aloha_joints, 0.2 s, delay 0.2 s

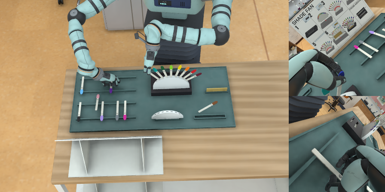R joints 61 64 -58 80 141 -85 -57, 507 -259 15, 0 0 -100, -18 98 0, 10, tips 15 24 91, 15 55 92, 6 37 63. L joints 95 26 -64 95 93 -112 129, 513 -70 181, -7 -15 -99, -99 -9 9, 0, tips 14 -33 104, 18 -46 103, 3 -45 102. Torso joints 214. Base. Camera 1625 192 1605, -56 -14 -82, -17 98 -6
[1.661, 0.460, -1.115, 1.654, 1.630, -1.959, 2.256, 0.00, 0.014, -0.033, 0.104, 0.018, -0.046, 0.103, 0.003, -0.045, 0.102, 1.057, 1.111, -1.005, 1.405, 2.467, -1.479, -1.001, 0.12, 0.015, 0.024, 0.091, 0.015, 0.055, 0.092, 0.006, 0.037, 0.063, 0.214, 0.000, 0.000, 0.000]

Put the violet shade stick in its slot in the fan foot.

[1.650, 0.469, -1.118, 1.667, 1.623, -1.955, 2.256, 0.00, 0.014, -0.036, 0.103, 0.017, -0.044, 0.103, 0.003, -0.043, 0.101, 1.059, 1.109, -1.005, 1.401, 2.467, -1.481, -1.000, 0.07, 0.015, 0.027, 0.091, 0.015, 0.051, 0.092, 0.006, 0.037, 0.063, 0.214, 0.000, 0.000, 0.000]
